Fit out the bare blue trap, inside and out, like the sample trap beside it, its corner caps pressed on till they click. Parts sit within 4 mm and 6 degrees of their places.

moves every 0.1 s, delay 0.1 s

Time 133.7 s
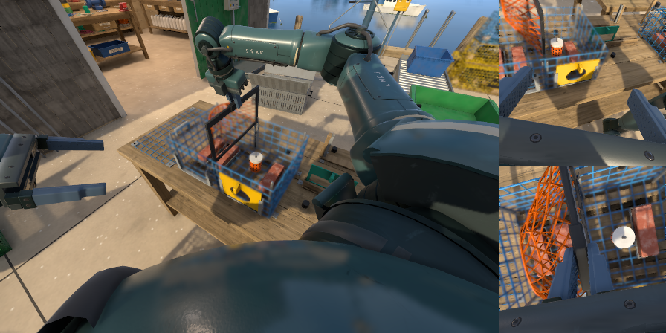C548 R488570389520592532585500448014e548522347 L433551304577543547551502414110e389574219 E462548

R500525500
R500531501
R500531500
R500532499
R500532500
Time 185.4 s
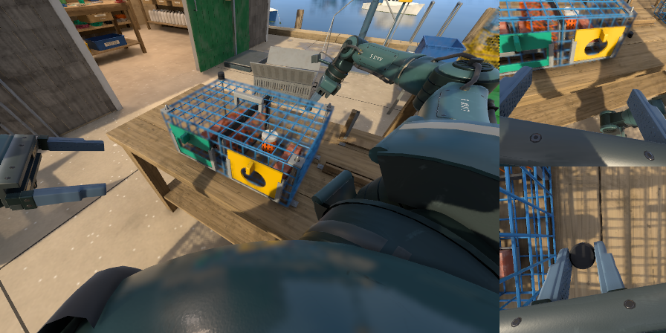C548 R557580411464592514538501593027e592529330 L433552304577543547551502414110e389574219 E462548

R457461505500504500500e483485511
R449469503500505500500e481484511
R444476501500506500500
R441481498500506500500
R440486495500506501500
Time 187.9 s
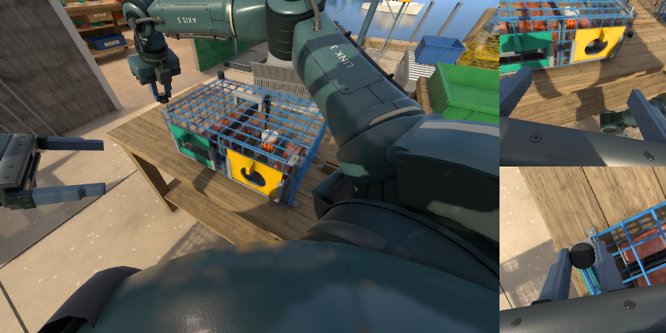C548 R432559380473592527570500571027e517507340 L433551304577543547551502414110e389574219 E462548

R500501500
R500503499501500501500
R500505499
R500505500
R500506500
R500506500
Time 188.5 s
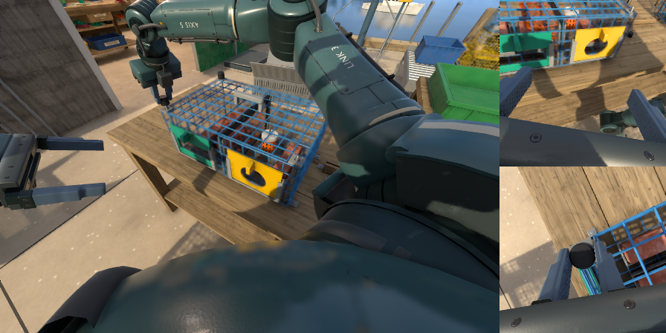C548 R432562380472592528570500571027e518508340 L433551304577543547551502414110e389574219 E462548

R500506500
R500506500
R500505500
R500504500
hold
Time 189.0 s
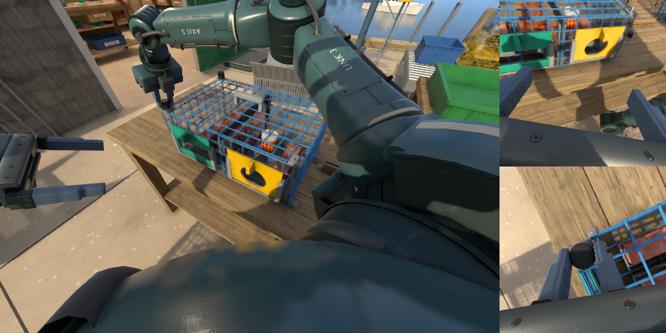C548 R432565380472592528570500571027e518509341 L433551304577543547551502414110e389574219 E462548

hold
R500500500500500500510
hold
hold
hold
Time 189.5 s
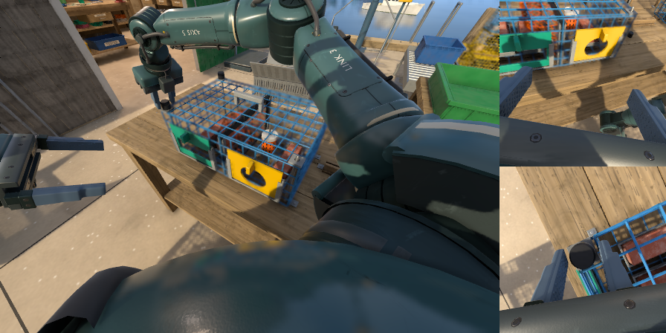C548 R432565380472592528570500571037e518509341 L433551304577543547551502414110e389574219 E462548

hold
R500495500
R500489500
R500486500
R500488500500500500475
R499493501
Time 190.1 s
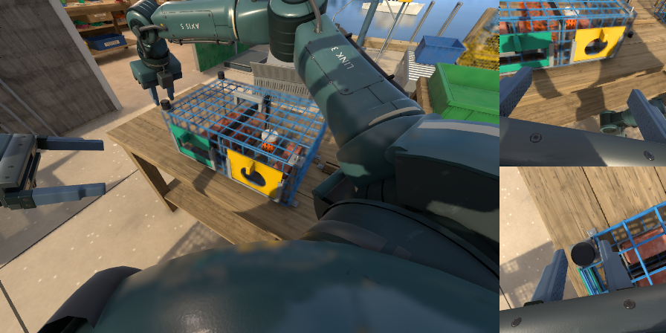C548 R432561380472592528570500571037e518508340 L433551304577543547551502414110e389574219 E462548

R497498503
R497500503
hold
R500503500
R500507500
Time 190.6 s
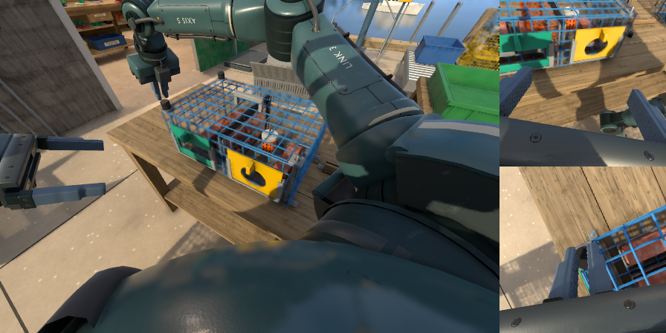C548 R431559381472592528570500571012e517507340 L433551304577543547551502414110e389574219 E462548

R500510500
R500511500
R500515500
R500518500
R500519500
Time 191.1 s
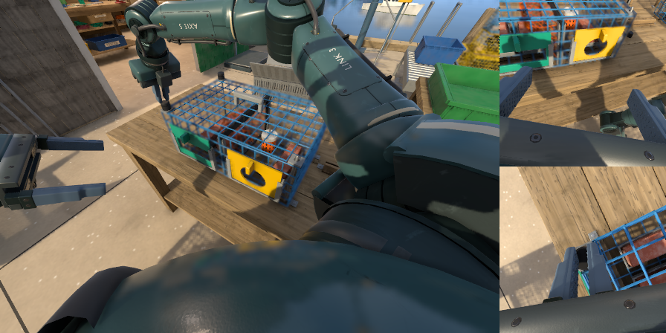C548 R430561381471591529570500571012e517508341 L433551304577543547551502414110e389574219 E462548

hold
hold
R501501500499500499500
R504483499500501500500
R514472497500504500500
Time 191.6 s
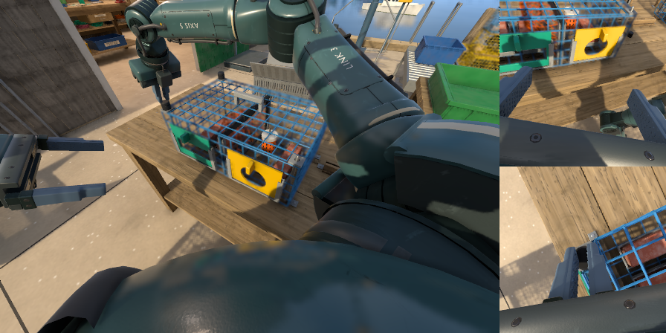C548 R431560381471591529571500571012e518508340 L433552303577543547551501414110e390574218 E462548

R526471493499507500500
R539480490498510499500e534478499
R549485488498512498536e542480499
R554487486498513498500e546485498
R555491486497514498500
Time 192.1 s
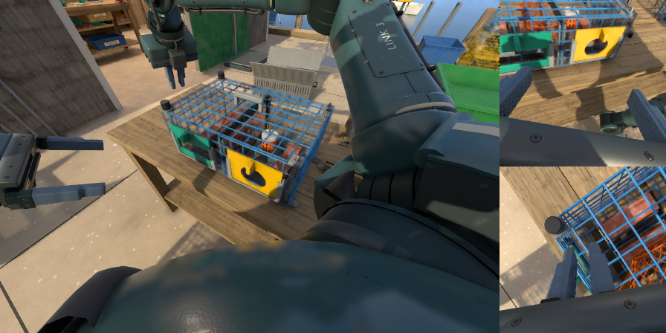C548 R450548376478592532582500558020e533498340 L433551304577543547551502414110e389574219 E462548

R556494486497514498500
R556496485497514498500
R557497485497515498500
R557498485497515498500
R556501485497514499500e545509489
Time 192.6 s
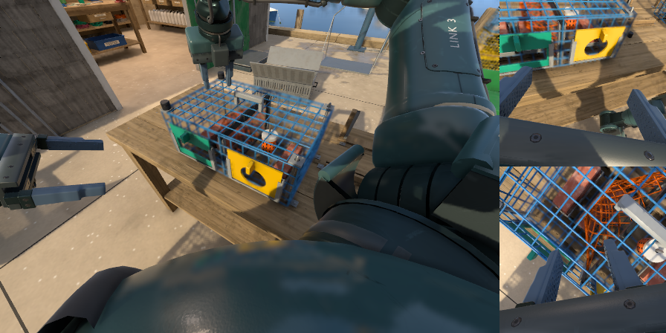C548 R481545368489594532594500534048e559496337 L433551303577543547551502414110e389574219 E462548

R554504486497513499500
R547509488497512499500
R537513490497510499500
R524515494498506499500
R512514497499503499500
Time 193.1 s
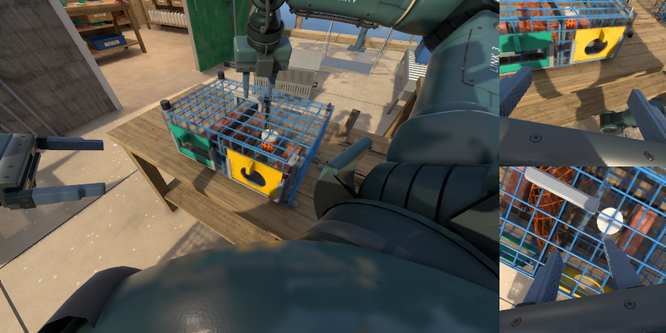C548 R506549361496595529599500513048e580505332 L433551303577543547551502414110e389574219 E462548

R505509499
hold
hold
hold
B498499500
B489496500
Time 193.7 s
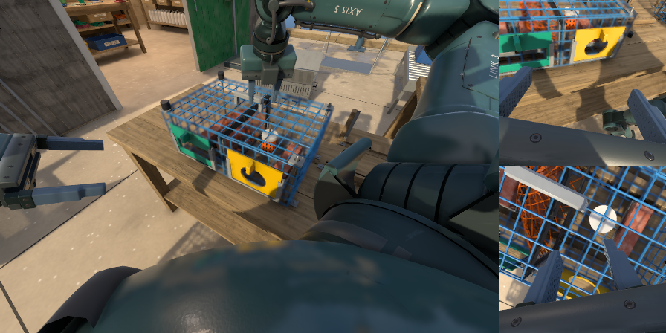C548 R508552361497596529599500511048e583508331 L433551304577543547551502414110e389574219 E462548

B477491500
B465486500
B455483501
B448480501
B444479501
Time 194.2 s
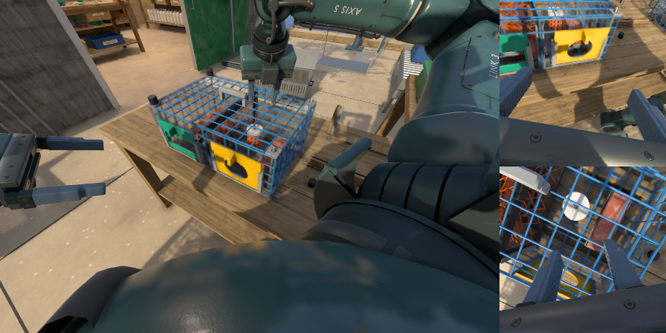C548 R508552361497596529599499511048e581508333 L433551303577543547551501414110e387574220 E462548

B443478500
B444478500
B447479501
B454482501
B463486501
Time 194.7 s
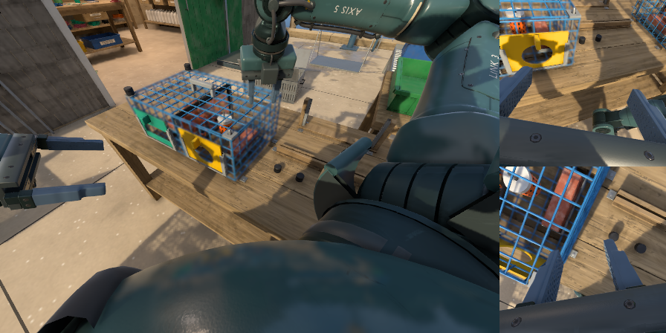C548 R508552361497596529599500511048e580508333 L433551304577543547551502414110e387574220 E462548

B473490500
B484494500
hold
hold
hold
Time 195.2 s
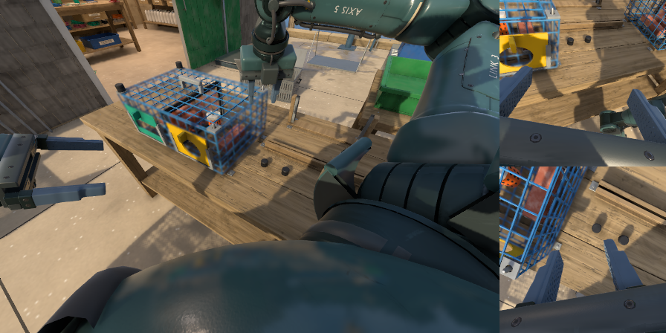C548 R508552361497596529599500511048e583508331 L433551303577543547551502414110e389574219 E462548

hold
hold
hold
R507506498
R516513495
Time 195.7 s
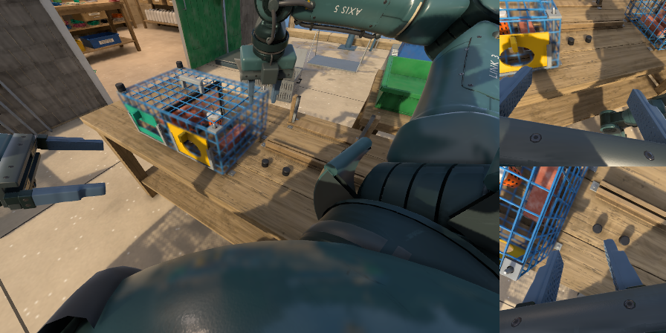C548 R508552361497596529599500511048e583508331 L433551303577543547551502414110e389574219 E462548

R525527493
R530539492
R532546492
R531550492
R528553492
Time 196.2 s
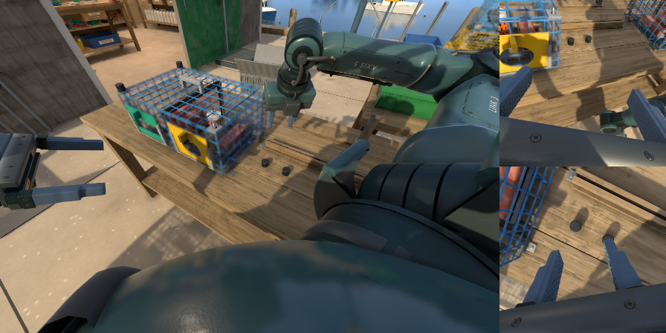C548 R523571357497596529599500511048e596525326 L433551303577543547551502414110e389574219 E462548

R524553493e520525476
R517548495
R513545496
R507534498
R502522499e501495501
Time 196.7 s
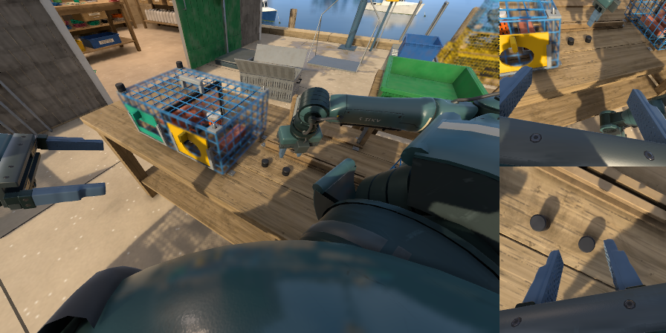C548 R533597354497596529599500511048e606538314 L433551304577543547551502414110e389574219 E462548

R500511500
hold
hold
hold
R500512500
R500524500
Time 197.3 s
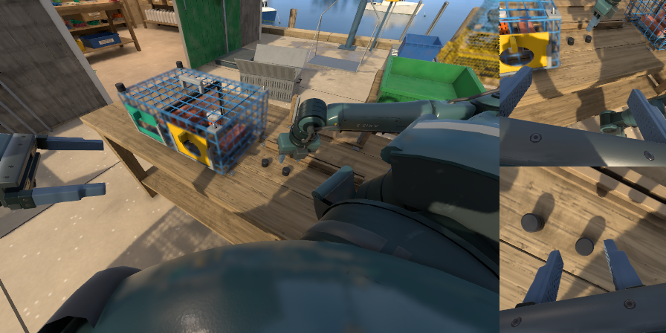C548 R533601354497596529599500511048e606537314 L433551304577543547551502414110e389574219 E462548

R500528500
R500526500
R500520500
R500514500
R500507500
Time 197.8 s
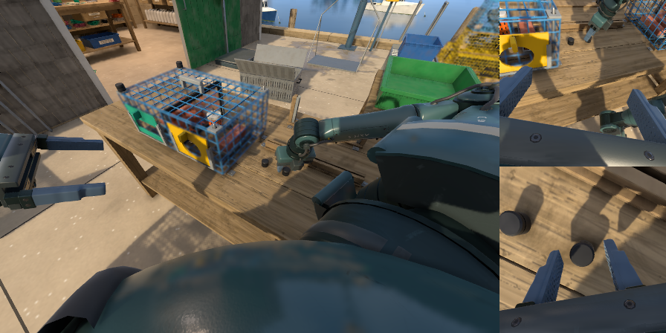C548 R533614354497596529599500511048e603535318 L433551303577543547551502414110e389574219 E462548

hold
R500500500
R500500500500500499469
hold
hold
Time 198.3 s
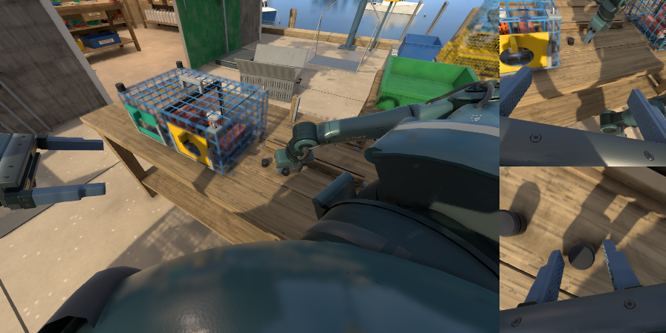C548 R533616354497596529599499511041e602535320 L433551304577543547551502414110e389574219 E462548

hold
hold
hold
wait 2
R500488500
R499475500
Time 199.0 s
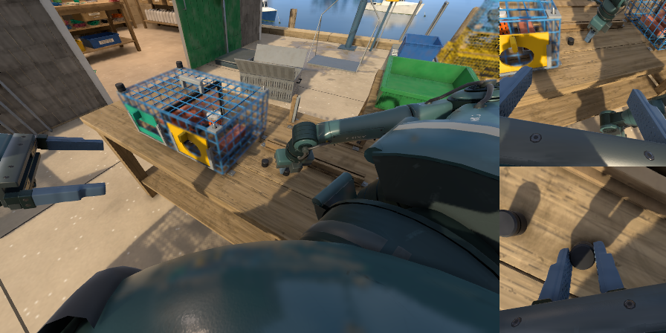C548 R533616354497596529599499511026e602535320 L433551303577543547551502414110e389574219 E462548

R495461500
R490450500500499500500
R482445500
R474446500499498500500
R467449500499497500500
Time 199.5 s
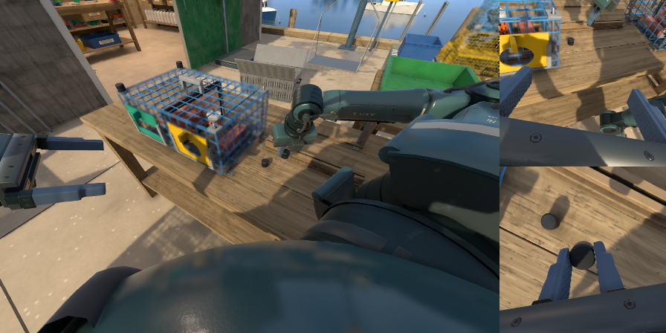C548 R527591354497596529599500513026e603534319 L433551304577543547551502414110e389574219 E462548

R461453500500497500500
R456458500500497500500
R452462500500496500500
R449465499500496500500
R448468499500496501500
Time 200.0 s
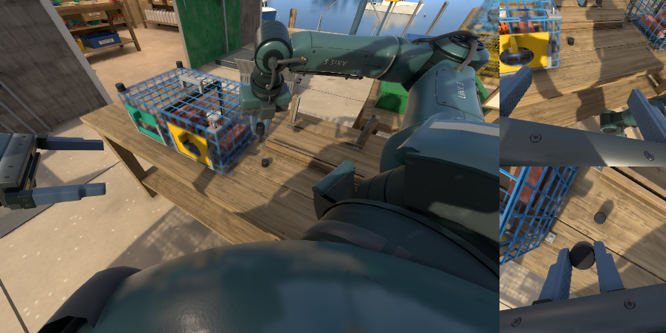C548 R504567354495596528598499519026e584522335 L433551304577543547551502414110e389574219 E462548

R447472499500496501500
R450477500500496501500
R458487500500497500500
R469498500501497500500
R483509500
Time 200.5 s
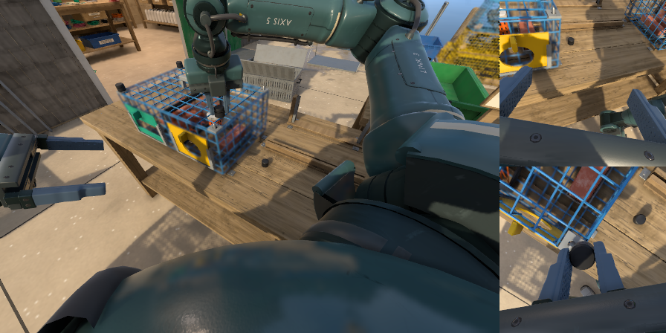C548 R478555353494596527597499526026e558511343 L433551304577543547551502414110e389574219 E462548

R493514500
R498510500
hold
hold
hold
R500502500
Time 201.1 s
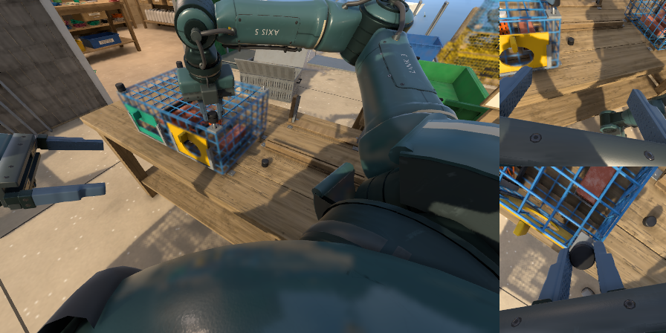C548 R475559353493596528596499527026e553512344 L433551304577543547551502414110e389574219 E462548

R500505500
R500506501501500501500
R500506501
R500506500500500500500
R500506500
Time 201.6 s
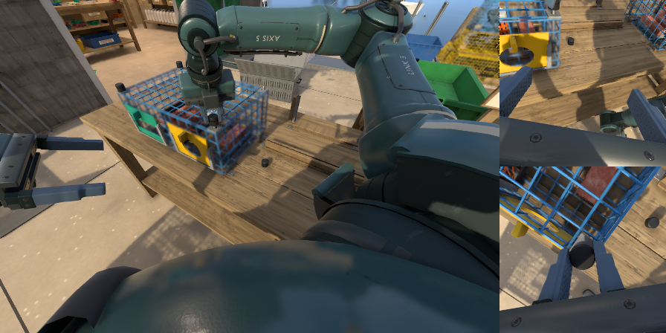C548 R475562353492595529596500527026e554513345 L433551304577543547551502414110e389574219 E462548

R500506500
R500505500
R500504500
hold
hold
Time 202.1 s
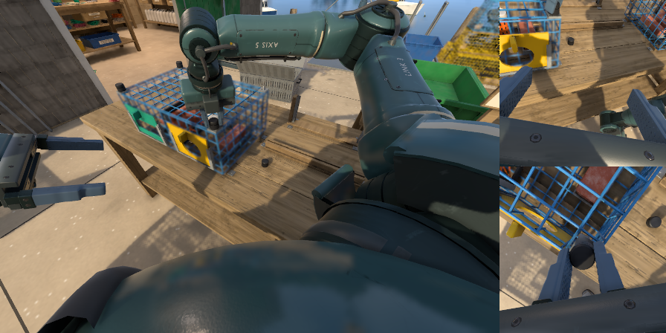C548 R475565353492595529596500527026e554514345 L433551304577543547551502414110e389574219 E462548

hold
R500500500500500500511
hold
hold
hold
R500497500
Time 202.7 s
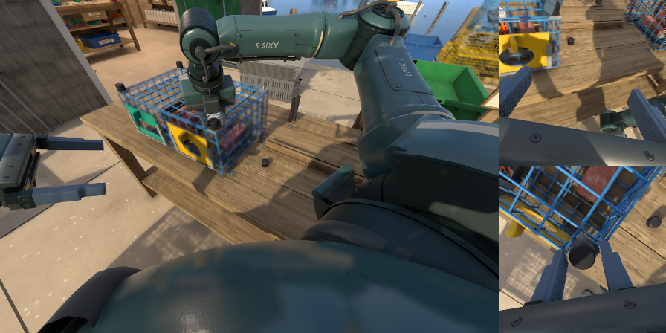C548 R475565353492595529596500527037e554514345 L433551304577543547551502414110e389574219 E462548

R500491500
R500486500
R500487500
R500491501500500500475
R499496504
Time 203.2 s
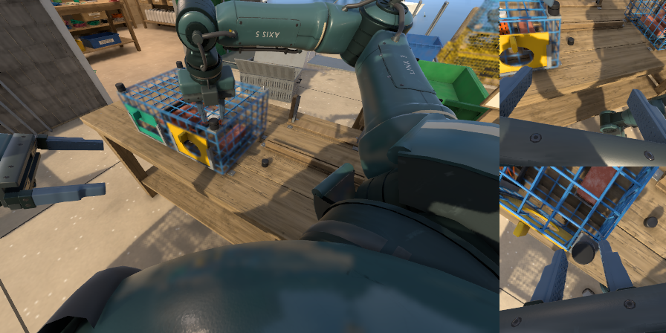C548 R475560353492595529596500527037e554512345 L433551304577543547551502414110e389574219 E462548

R499500505
R499501503
R500502501
R500505500
R500509500e501500500
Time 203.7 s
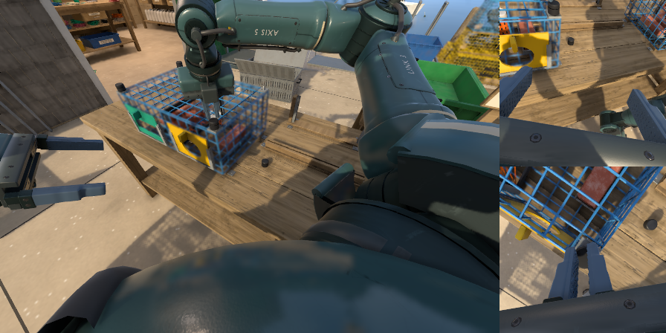C548 R474560355492595529596500527012e553512345 L433551304577543547551502414110e389574219 E462548

R500510500
R500511499
R500515500
R500516500
R500516500
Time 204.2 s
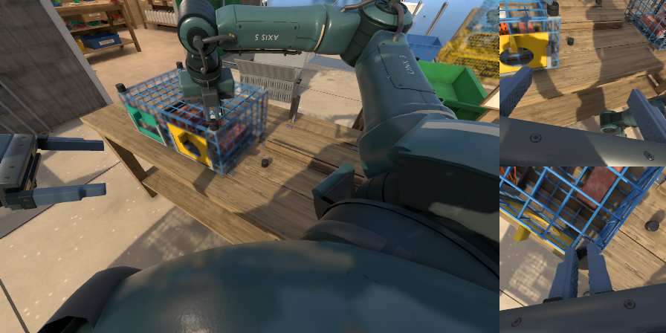C548 R474561355492595530596500527012e553513345 L433551304577543547551502414110e389574219 E462548

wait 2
R501499500499500500500
R503483500
R511477503501500501500
R521485504
R533503508
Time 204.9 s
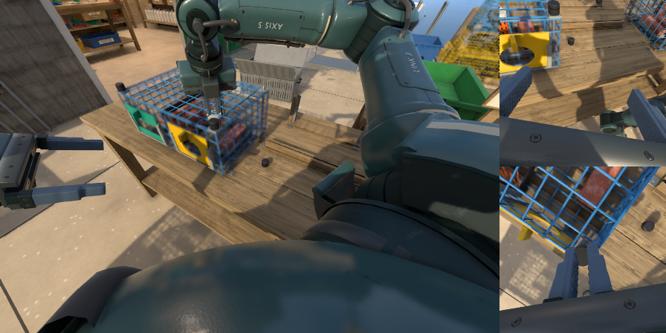C548 R477555355491595531596500527012e556511344 L433551304577543547551502414110e389574219 E462548

R542515511500499500536
R547525512501499500500
R547532511
R543539510
R538545509
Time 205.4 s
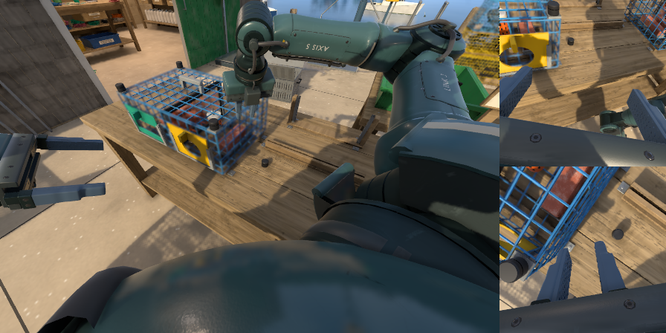C548 R499565361490594532596500528033e578521338 L433551303577543547551502414110e389574219 E462548

R530550507501500500500
R522553505
R513549503
R507542501
R503532501e498501501 Le500500500
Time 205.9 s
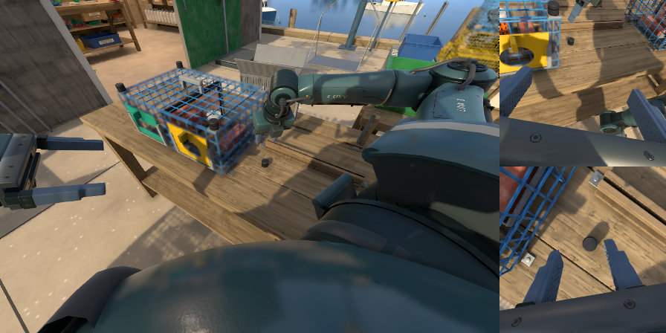C548 R513591364490594532596501528048e591531330 L433551303577543547551502414110e389574219 E462548

R502522500
R500510500
R500503500500499499500
hold
R500500500500500500500
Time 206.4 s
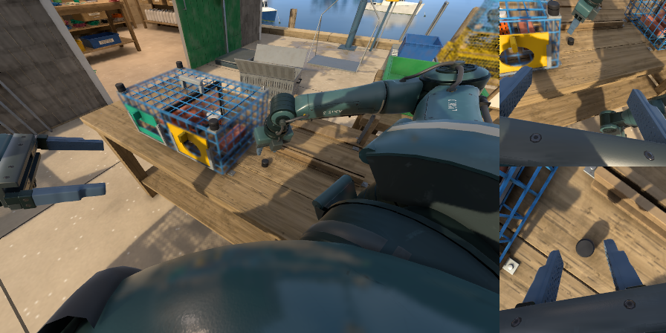C548 R514602364491594532596500528048e591532331 L433551304577543547551502414110e389574219 E462548

R500502500
R500512500
R499523500
R499528500
R500526500
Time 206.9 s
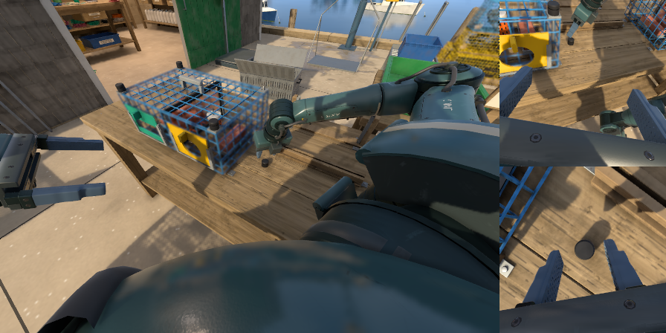C548 R514607364491594532596500528048e589532332 L433551304577543547551502414110e389574219 E462548

R500520500
R500514500
R500507500
hold
hold
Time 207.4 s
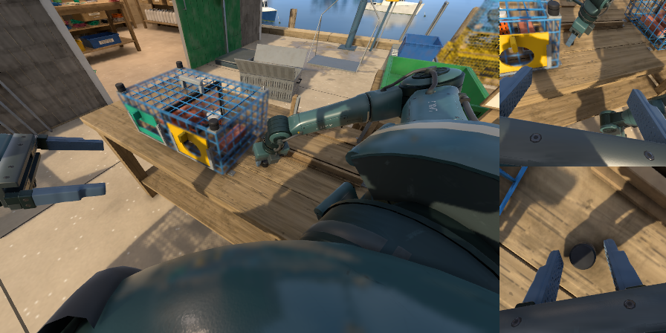C548 R514617364491594532596500528048e587534334 L433551303577543547551502414110e389574219 E462548

R500500500500500500469
hold
hold
hold
hold
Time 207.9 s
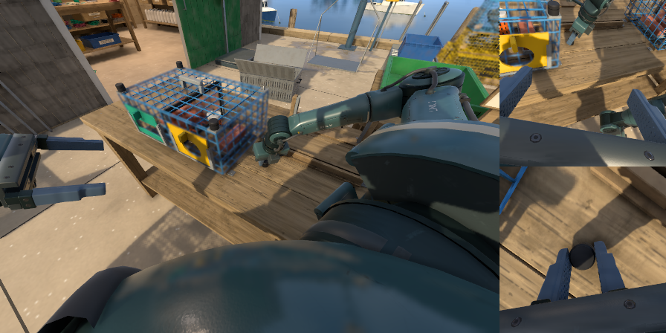C548 R514617364491594532596500528027e587534334 L433551304577543547551502414110e389574219 E462548

hold
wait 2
R500489500
R500476501
R500461503
R500451506500501500500
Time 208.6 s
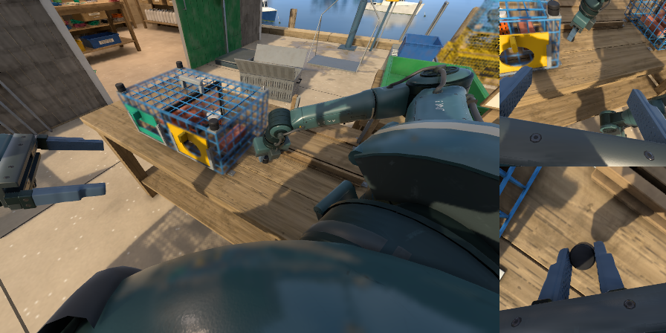C548 R514609365491594532596500528027e588533332 L433551304577543547551502414110e389574219 E462548

R499446511
R500444517
R500446523500501500500e496488502
R499449529500502500500e491485506
R498454536500502500500
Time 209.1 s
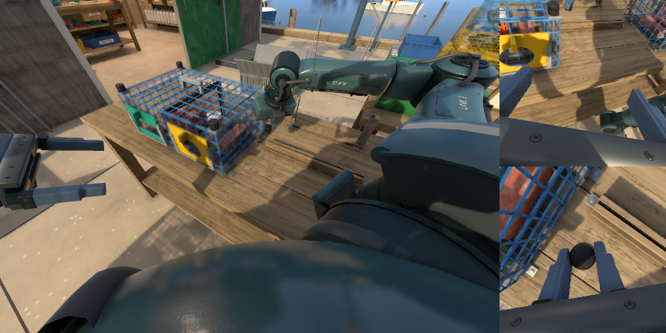C548 R514580374491594532596500527027e591529331 L433552304577543547551502414110e389574219 E462548

R498459542500502500500
R499463547500502500500
R499468549501502500500
R498474550501502500500
R498479548501503500500
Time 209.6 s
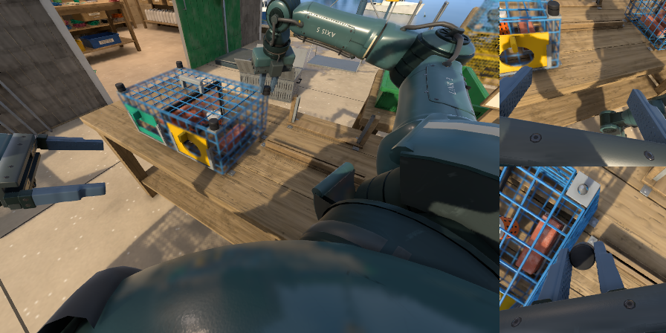C548 R513559398492594532597501523027e579521337 L433551304577543547551502414110e389574219 E462548

R499491539
R500502529
R500511517501501499500
R500515507
R500511501
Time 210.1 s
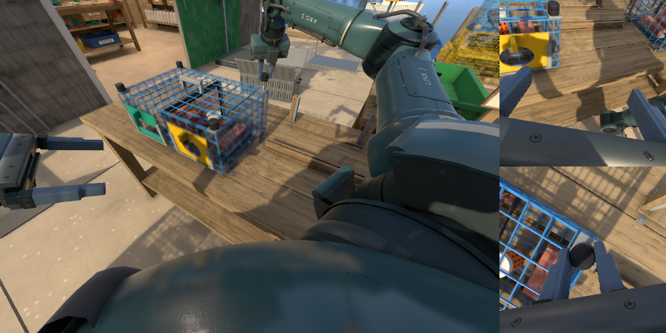C548 R512558414493594532598500520027e567518343 L433551303577543547551502414110e389574219 E462548

hold
hold
hold
R500502501
R500504501
R500505500501500500500
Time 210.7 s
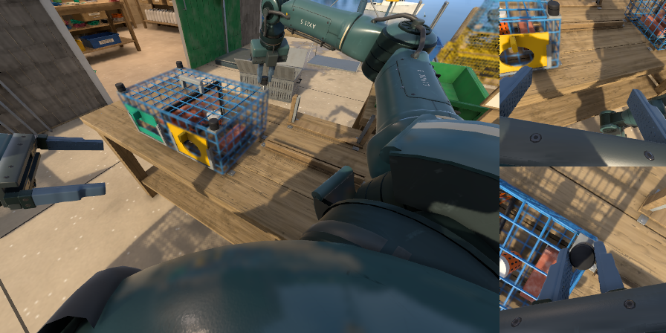C548 R512560415493594533598500520027e567519343 L433551304577543547551502414110e389574219 E462548

R500506500
R500506500
R500506500
R500505500
R500505500
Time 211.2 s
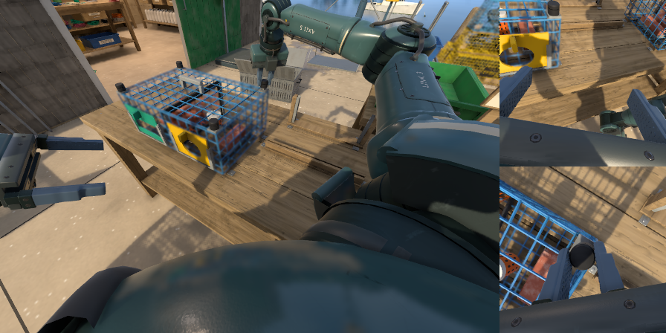C548 R512563415493594534598500520027e568520343 L433551304577543547551502414110e389574219 E462548

R500506500
R500504500
hold
hold
R500500500500500500510
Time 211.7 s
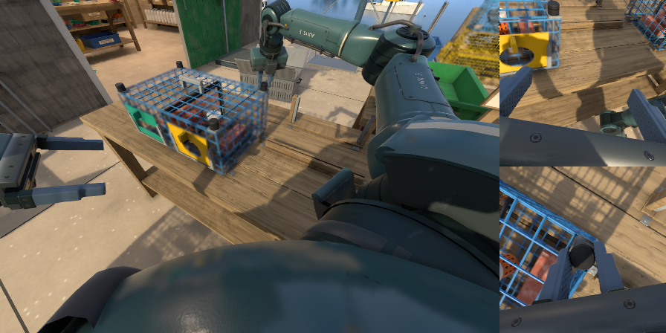C548 R512565415493594534598500520027e568521343 L433551304577543547551502414110e389574219 E462548

hold
hold
R500500500
R500497500
R500490500
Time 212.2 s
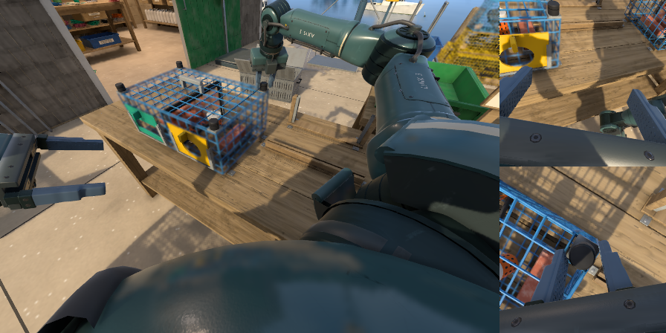C548 R512565415493594534598500520037e568521343 L433551304577543547551502414110e389574219 E462548

R500486500
R500487500
R500491501500500500475e499494499
R499496504e496494500
R499499504
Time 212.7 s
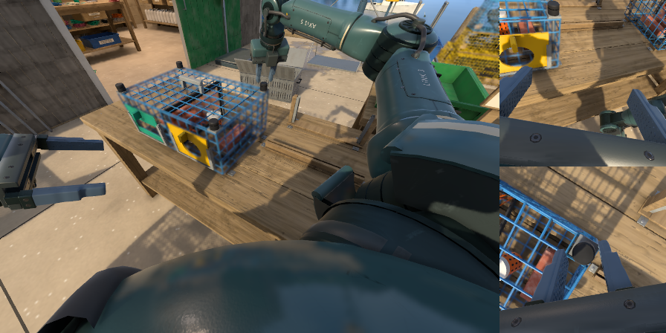C548 R512559415493594534598500520032e567519343 L433551304577543547551502414110e389574219 E462548

R499501502
R500502501
R500506500
R500509500
R501510500
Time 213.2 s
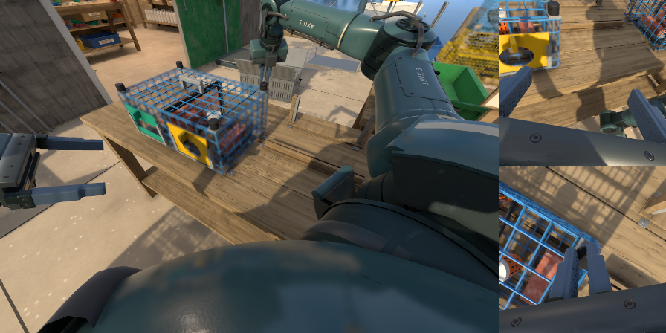C548 R512560416493594534598500520012e566518343 L433551304577543547551502414110e389574219 E462548

R501513500
R501517500
R501519501
R501519501
hold
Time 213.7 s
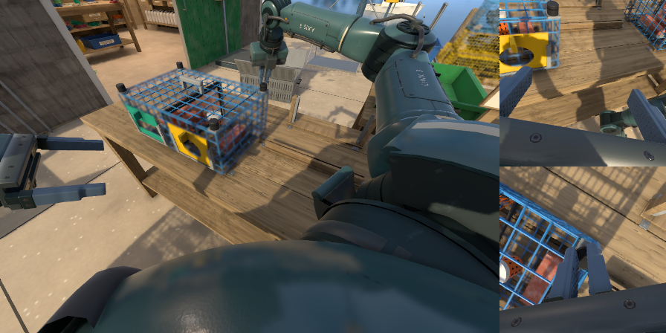C548 R512561417492593536598500520012e567519344 L433551304577543547551502414110e389574220 E462548

hold
R501501500499500500500
R501482498500500500500
R500463494
R499454487500500501540
R499458480500500500540
